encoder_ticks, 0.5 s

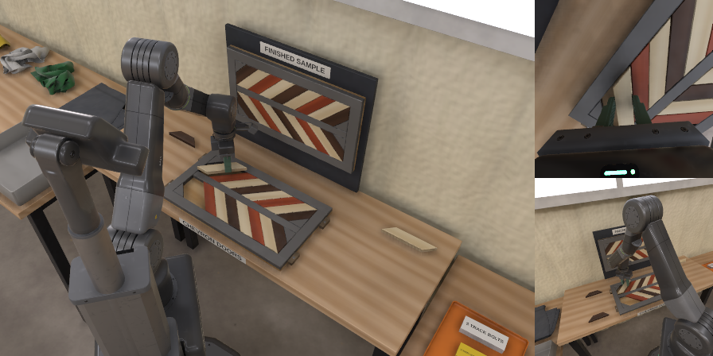R joints 28 42 90 0 48 67, 461 -283 49, 0 0 -100, -100 8 0, 30. Torso joints 478. Base. Camera -690 -170 1124, 70 -15 -70, -21 -98 -1
2362,2526,3070,2049,2597,2806,30,478,0,0,2048

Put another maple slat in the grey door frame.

2365,2533,3074,2050,2587,2808,20,478,0,0,2048
